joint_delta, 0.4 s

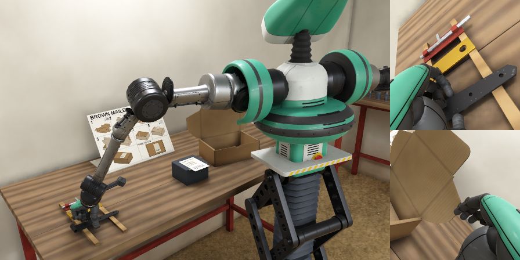R joints 33 80 -49 110 108 -19 -36, 494 -256 1047, 33 27 -90, 70 57 43, 86, tips 15 -4 124, 21 98 125, 4 97 125, -13 98 122, -28 99 105. L joints 22 100 -91 77 50 20 57, 210 685 855, -1 0 -100, -96 -27 1, 17, tips 17 -24 106, 17 -69 108, 6 -44 74, -10 -40 66, -21 -39 60. Torso joints 381. Base. Camera -859 766 1559, 86 -39 -34, -42 -91 -3

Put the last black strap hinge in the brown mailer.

R500500500500500500500499t500501500i500500500m500500500r500500500l500499500 L500500500500500500500495t500495499i500503499m500500498r500500498l500500498 B500500500
